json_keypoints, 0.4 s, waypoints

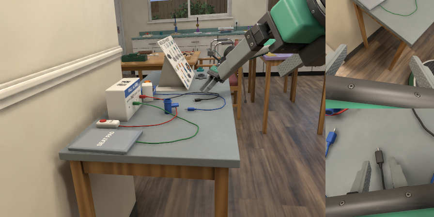R 613 -293 51, 62 34 -71, 48 -88 0, 32. L 428 506 301, 57 -53 -63, -74 -66 -11, 110. Base. Camera 453 938 384, 27 -91 -32, -96 -26 -6
{"right": {"points": [538.7, -334.0, 135.8, 600.7, -270.5, 50.9, 625.7, -315.9, 51.0]}, "left": {"points": [359.7, 570.1, 376.2, 379.6, 463.5, 293.4, 476.2, 549.2, 308.2]}, "base": [0.0, 0.0, 0.000]}

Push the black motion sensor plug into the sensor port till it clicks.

{"right": {"points": [562.9, -318.0, 106.0, 626.2, -257.8, 20.7, 648.1, -296.9, 21.2]}, "left": {"points": [360.0, 570.2, 375.9, 379.9, 463.6, 293.1, 476.5, 549.3, 308.1]}, "base": [-0.1, 0.0, 0.000]}
